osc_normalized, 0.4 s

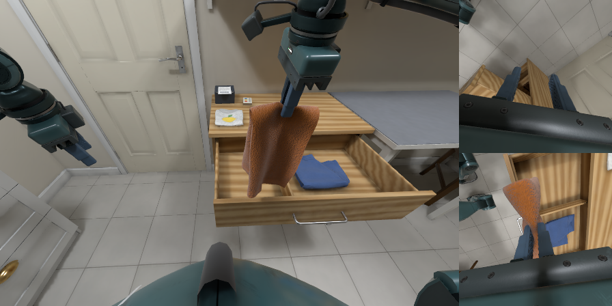R 414 -135 456, 20 -1 -98, 98 0 20, 10. L 430 332 342, 20 -1 -98, 80 58 16, 49. Base. Head -3 41. Camera 113 -4 604, 75 -4 -66, -5 -100 0

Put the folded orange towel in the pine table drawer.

[0.000, 0.000, 0.000, 0.000, 0.000, 0.000, 0.90, 0.000, 0.000, 0.000, 0.000, 0.000, 0.000, 0.12, 0.000, 0.020, 0.000, 0.000, 0.000]
